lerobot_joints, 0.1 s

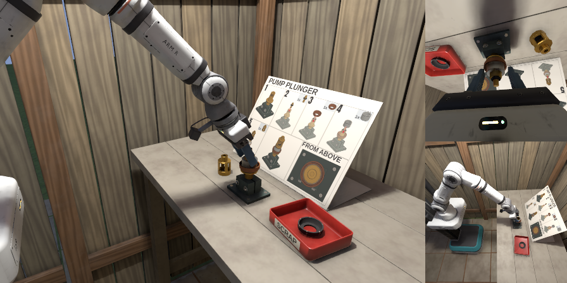R joints 4 37 99 1 16 0, 719 -49 115, 47 -3 -88, 8 100 1, 53. Torso joints 502. Camera 304 -634 463, 43 81 -39, 88 -47 -1
{"j1.pos": 4.4, "j2.pos": 36.6, "j3.pos": 99.1, "j4.pos": 0.9, "j5.pos": 16.3, "j6.pos": -0.4, "grip.pos": 48, "t1.pos": 501.5}

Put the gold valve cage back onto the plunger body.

{"j1.pos": 2.9, "j2.pos": 33.8, "j3.pos": 99.5, "j4.pos": -0.6, "j5.pos": 24.8, "j6.pos": 0.9, "grip.pos": 56, "t1.pos": 501.5}
